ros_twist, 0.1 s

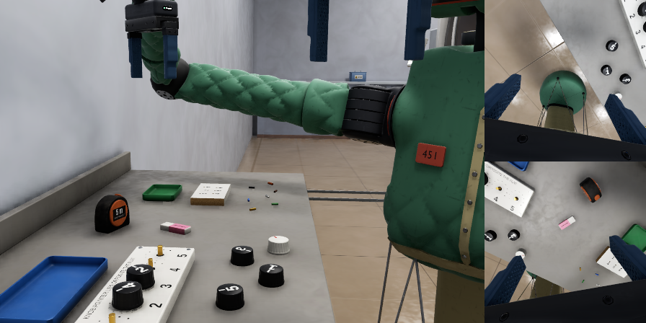R 609 -353 312, 0 0 -100, 0 -100 0, 110. L 630 120 338, 0 0 -100, 0 -100 0, 110. Camera 1068 437 315, -64 -75 -18, -76 65 1

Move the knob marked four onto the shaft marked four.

right_twist: {linear: {x: 0.000, y: 0.001, z: 0.004}, angular: {x: 0.00, y: 0.00, z: 0.01}}
right_gripper: {position: 0.070}
left_twist: {linear: {x: -0.003, y: 0.003, z: -0.002}, angular: {x: 0.00, y: 0.00, z: 0.00}}
left_gripper: {position: 0.110}
